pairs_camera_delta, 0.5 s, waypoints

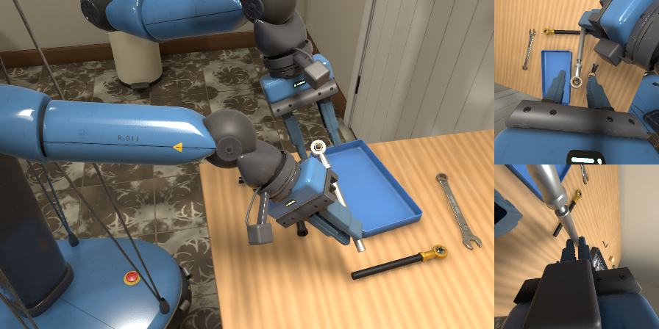R 144 94 655, 76 57 32, 61 -45 -65, 11. L 106 -32 693, 35 82 45, -93 37 6, 42. Camera 627, 0 -72 -69

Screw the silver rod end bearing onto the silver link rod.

R: position x=+0 y=+0 z=+0 rotation rx=+0.1 ry=+0.0 rz=+0.0 grip=-11 | L: position x=+0 y=+2 z=+4 rotation rx=-20.7 ry=-14.3 rz=-6.0
